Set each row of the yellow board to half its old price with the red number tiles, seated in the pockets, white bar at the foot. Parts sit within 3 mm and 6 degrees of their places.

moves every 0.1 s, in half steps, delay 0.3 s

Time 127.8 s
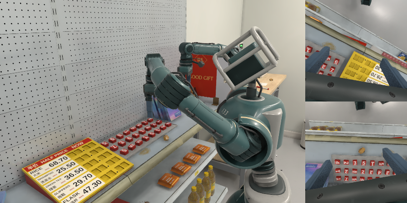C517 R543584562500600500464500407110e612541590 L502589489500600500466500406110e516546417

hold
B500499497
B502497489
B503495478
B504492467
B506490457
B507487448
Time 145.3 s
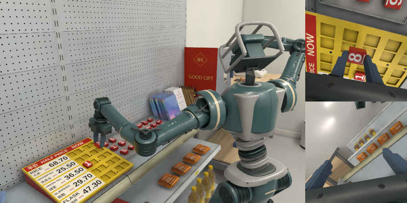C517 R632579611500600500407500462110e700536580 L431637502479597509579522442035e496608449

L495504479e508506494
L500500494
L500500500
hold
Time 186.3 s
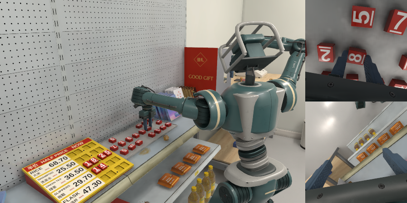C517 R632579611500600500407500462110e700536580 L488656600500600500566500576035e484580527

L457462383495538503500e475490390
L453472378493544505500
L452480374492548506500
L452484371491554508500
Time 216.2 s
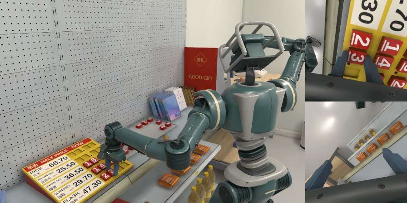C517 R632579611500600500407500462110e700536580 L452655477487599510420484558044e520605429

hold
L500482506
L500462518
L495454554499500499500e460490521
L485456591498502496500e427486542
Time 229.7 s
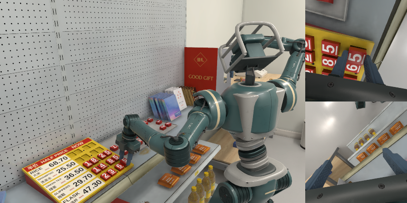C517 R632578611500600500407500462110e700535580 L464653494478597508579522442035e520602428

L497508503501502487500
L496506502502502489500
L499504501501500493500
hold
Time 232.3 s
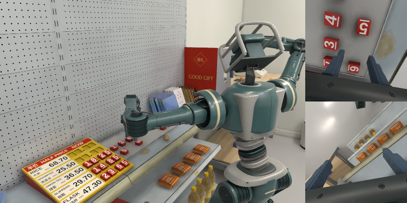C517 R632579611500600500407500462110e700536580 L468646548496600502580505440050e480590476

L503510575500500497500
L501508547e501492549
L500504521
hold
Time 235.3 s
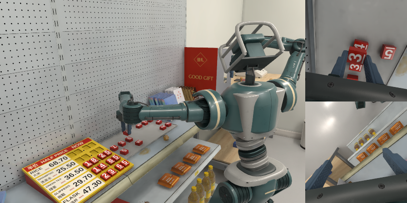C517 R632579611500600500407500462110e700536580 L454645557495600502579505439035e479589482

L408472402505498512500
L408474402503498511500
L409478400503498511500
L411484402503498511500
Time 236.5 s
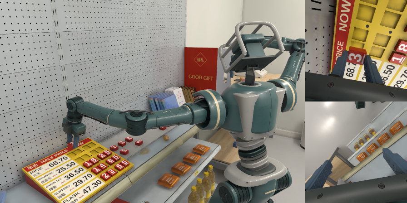C517 R632579611500600500407500462110e700536580 L401633499476597509579525443035e483590468

hold
hold
hold
hold
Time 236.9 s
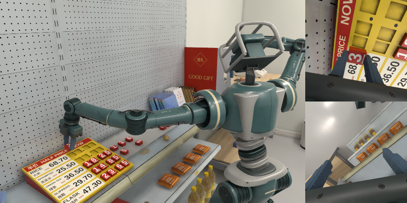C517 R632579611500600500407500462110e700536580 L399633498475596509578525443035e483590468

L500500503
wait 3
L500516506499500499500
L502530513497502497500
L502536513
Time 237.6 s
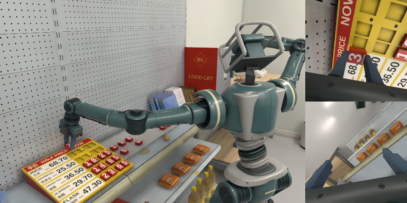C517 R632579611500600500407500462110e700536580 L399633498475596509578525443035e483590468

L502534513
L502526507
L502518504
L501512501
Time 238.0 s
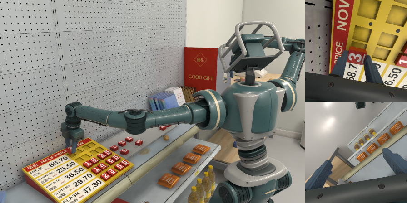C517 R632579611500600500407500462110e700536580 L400640501476597508578524442035e482590469

L504508501
L501506501500500497500
L499506501500500492500
L497510500501502487500
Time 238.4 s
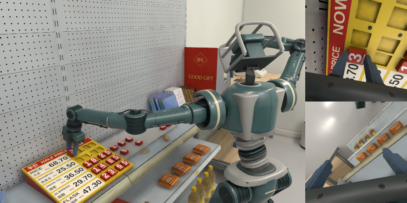C517 R632579611500600500407500462110e700536580 L400643501476597508578524442035e483591469

L497508500502502489500
L499504501501500493500
L499502501500500497500
hold
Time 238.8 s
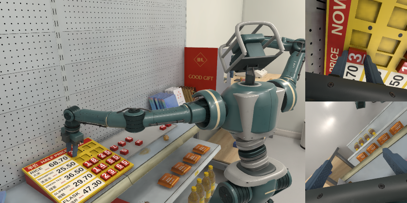C517 R632579611500600500407500462110e700536580 L400645502484598509579518442035e480590475

hold
L500502500500500500515
hold
hold
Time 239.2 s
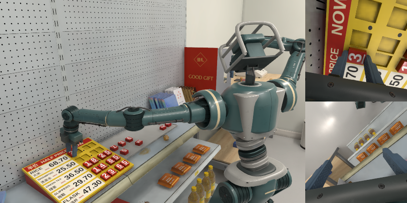C517 R632579611500600500407500462110e700536580 L400645502485598509580517442035e480590477

hold
hold
hold
hold
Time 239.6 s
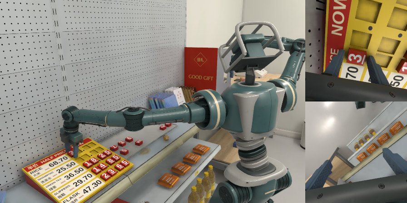C517 R632579611500600500407500462110e700536580 L400645502485598509580517442050e480590476

hold
L499500499
hold
L500500500
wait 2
L507480504
L519464512
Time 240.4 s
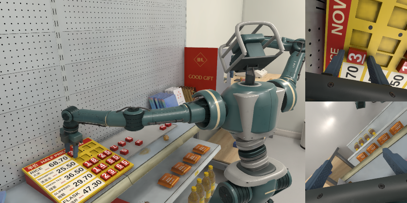C517 R632579611500600500407500462110e700536580 L399645501485598509580517442050e480590477

L545462537499500499500
L569470567497502497500
L583480585497502495500
L589492590497502492500
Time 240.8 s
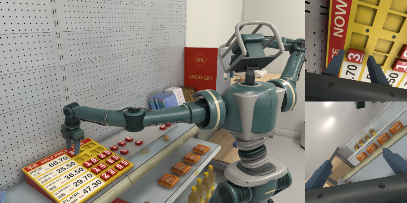C517 R632579611500600500407500462110e700536580 L404639505485599509580517442050e481590472

L592504593495502490500
L593514594495502490500
L592522593495502490500
L590526591495502490500
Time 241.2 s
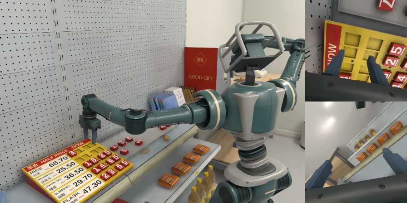C517 R632579611500600500407500462110e700536580 L423637525489599506579512440050e482590469

L589530590495502490500
Re500500500 L587534589495502490500e487496553
L580534582497502492500
L571528574498500496500
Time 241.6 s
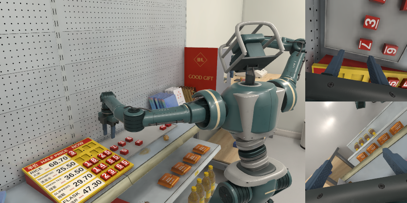C517 R632579611500600500407500462110e700536580 L443642545496600502579504439050e480590477

L554524554498500496500
L536516535
L519508517
hold
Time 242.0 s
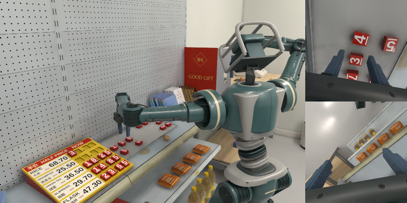C517 R632579611500600500407500462110e700536580 L459649560500600499579500439050e478590488

hold
hold
hold
L499516501
L500530503
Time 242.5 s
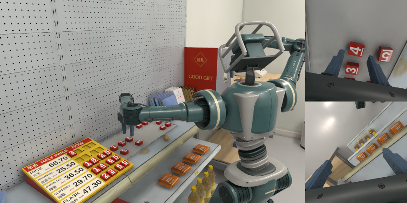C517 R632579611500600500407500462110e700536580 L461650562500600499579499438050e478590490

L501536501
L500532500501500501493
L500520500
L501508499
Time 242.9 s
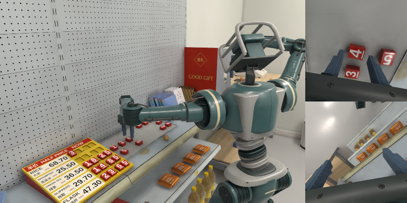C517 R632579611500600500407500462110e700536580 L461655563500600499579499438050e478591491

L500502500
hold
L500500500500500500482
L500500500
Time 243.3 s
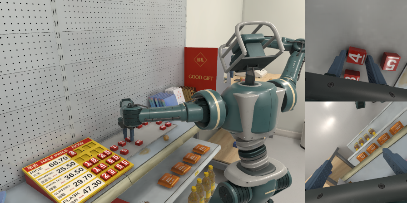C517 R632579611500600500407500462110e700536580 L461658563500600500579500438043e478592490

hold
hold
hold
hold
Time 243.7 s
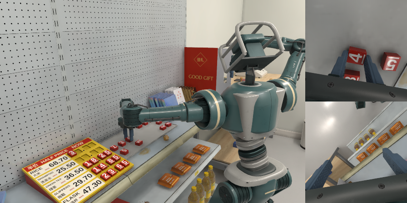C517 R632579611500600500407500462110e700536580 L461658563500600500579500438035e478592490

L496480496
L488460487
L462450461500500503500
L435448434503500505500
L420450418503498508500
L417454413503498511500
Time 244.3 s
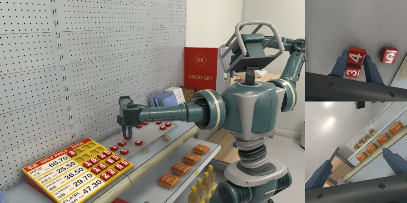C517 R632579611500600500407500462110e700536580 L457651559499600500579501438035e478591487

L414460413505498512500
L413464411505496512500
L411466410505496512500
L410470412504498514500
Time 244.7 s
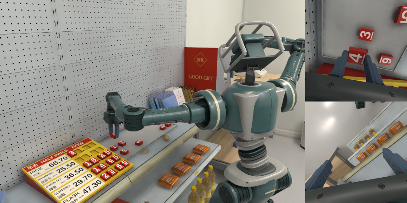C517 R632579611500600500407500462110e700536580 L439640540491600504579509440035e481590473

L411476413504498514500
L416482414503498511500
L428490425503498508500
L440496438502498507500
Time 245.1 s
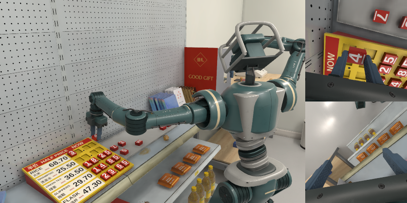C517 R632579611500600500407500462110e700536580 L419634520482598507579519442035e484590466

L455502457500498506500
L470504473
L487502488500500503500
hold
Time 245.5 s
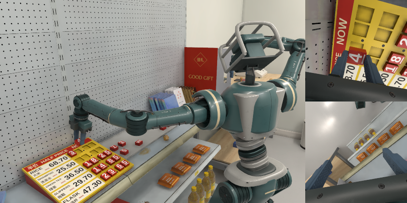C517 R632579611500600500407500462110e700536580 L406632506478597509579524443035e484590466

hold
L500502500
L500504503
L503516511499500499500
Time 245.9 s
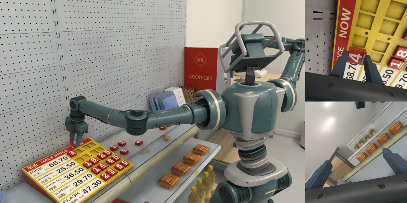C517 R632579611500600500407500462110e700536580 L404633505476597509579525443035e483590466

L505530518496500499500
L505536518
L504534514
L500526506
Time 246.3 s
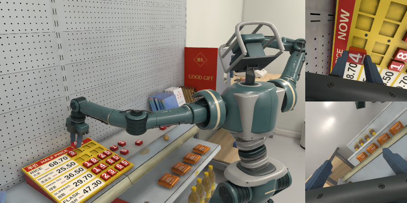C517 R632579611500600500407500462110e700536580 L405636507477597507579523443035e483590467

L500518503
L503512503
L503506503
L501506501501502496500
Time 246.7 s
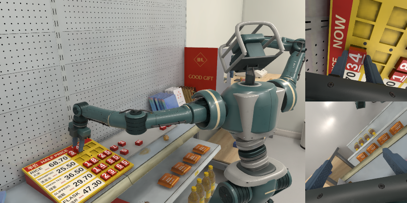C517 R632579611500600500407500462110e700536580 L405642509477597507579523443035e483590468

L500508500501502490500
L497508500501502487500
L497508500501502487500
hold
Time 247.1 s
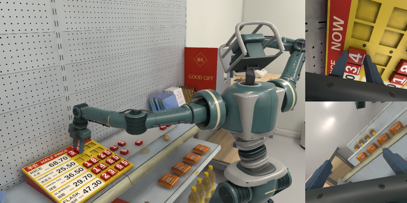C517 R632579611500600500407500462110e700536580 L405644509480598508579521443035e482590469

hold
hold
L500502500500500500515
hold
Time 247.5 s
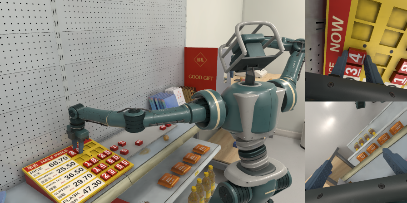C517 R632579611500600500407500462110e700536580 L405645509485599509580517442035e481591473

hold
hold
hold
hold
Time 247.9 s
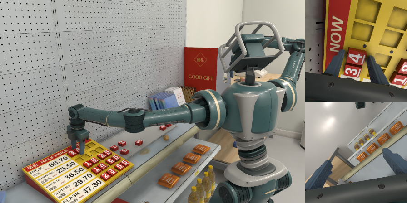C517 R632579611500600500407500462110e700536580 L405645509485599509580517442050e481591473

L507478504
L521460513
L552460541498500496500
L580470569495500493500
L596490585494500492500
L601508588494500489500
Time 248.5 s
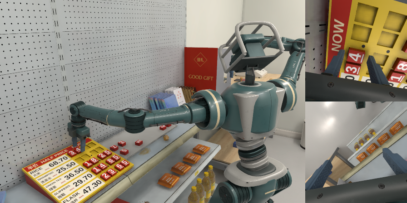C517 R632579611500600500407500462110e700536580 L408639511486599509580517442050e482590470

L600526589492500488500
L599538588494500486500
L593544583495502488500
L582544573495502490500
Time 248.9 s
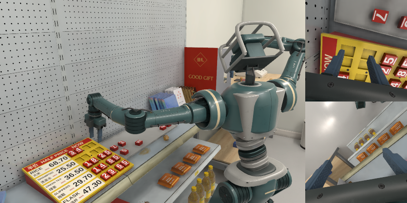C517 R632579611500600500407500462110e700536580 L429638530492600504581509441050e481590472

L561534555497500495500
L539522535498500496500
L519512517
hold
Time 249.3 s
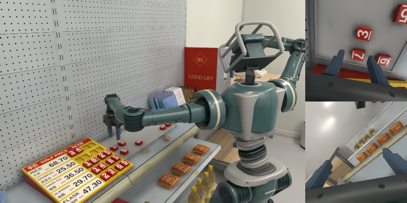C517 R632579611500600500407500462110e700536580 L448647547499600500580500441050e479592480

hold
hold
L500514500501500501500
L501530501
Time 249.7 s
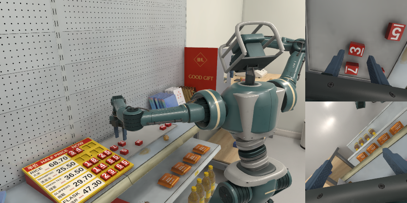C517 R632579611500600500407500462110e700536580 L452650550501600499581499441050e479592481

L501536501
L501532501501500501493
L500520500
L501508499
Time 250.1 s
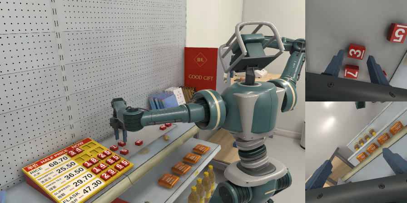C517 R632579611500600500407500462110e700536580 L452655550500600500581500441050e479593481

L500502500
hold
L500500500501500499482
hold
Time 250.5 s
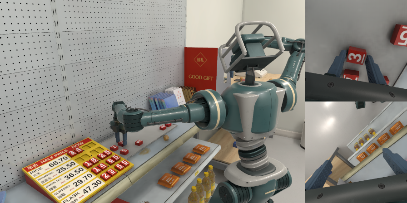C517 R632579611500600500407500462110e700536580 L452657550499600500581501441043e479593481

L500500500
hold
hold
hold
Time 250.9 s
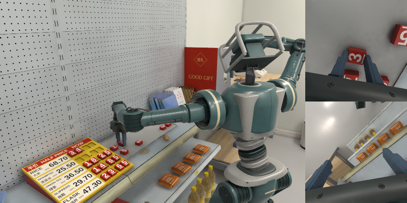C517 R632579611500600500407500462110e700536580 L452657550500600501581500441035e479593481

L496478496
L487454488499500501500
L461438465500500506500
L432434442503498511500
L414436426508498515500
L408440420508500518500
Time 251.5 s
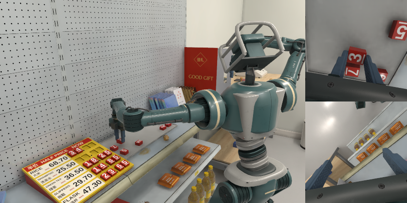C517 R632579611500600500407500462110e700536580 L448649547498600501580502441035e480592478

L406450419507500519500
L408460420507498519500
L417472428505498518500e507502477
L432484442504500514500e504504487
